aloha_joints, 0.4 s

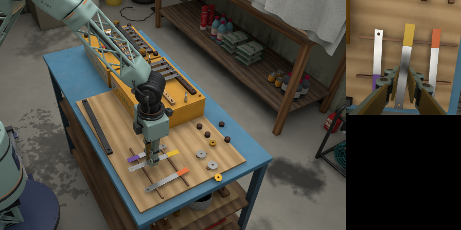R joints 40 34 106 0 40 -37, 591 -477 73, 0 0 -100, -5 -100 0, 20. Torso joints 17. Base. Camera 206 -1215 1072, 39 62 -68, 86 -51 3
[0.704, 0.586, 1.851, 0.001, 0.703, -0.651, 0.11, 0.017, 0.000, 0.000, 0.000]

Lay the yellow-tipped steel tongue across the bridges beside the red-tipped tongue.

[0.620, 0.520, 1.798, -0.002, 0.824, -0.071, 0.07, 0.017, 0.000, 0.000, 0.000]
